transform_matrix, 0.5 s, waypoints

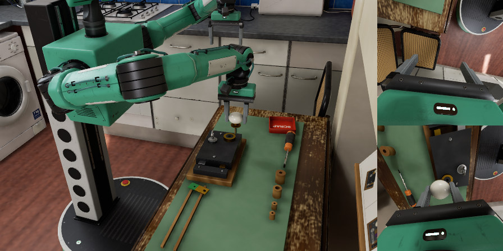R 562 -39 901, -1 0 -100, -100 -4 1, 47. L 418 368 1021, 1 0 -100, -100 -5 0, 110. Base. Camera 786 -1013 1469, -32 80 -51, 94 35 -5
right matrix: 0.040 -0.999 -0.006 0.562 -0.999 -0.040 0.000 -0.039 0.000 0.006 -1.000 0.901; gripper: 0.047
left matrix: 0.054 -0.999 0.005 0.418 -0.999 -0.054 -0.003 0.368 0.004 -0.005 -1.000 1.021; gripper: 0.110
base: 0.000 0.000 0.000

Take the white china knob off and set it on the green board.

right matrix: 0.038 -0.999 -0.005 0.724 -0.999 -0.038 -0.001 -0.138 0.001 0.005 -1.000 0.882; gripper: 0.037
left matrix: 0.054 -0.999 0.005 0.418 -0.999 -0.054 -0.003 0.368 0.004 -0.004 -1.000 1.021
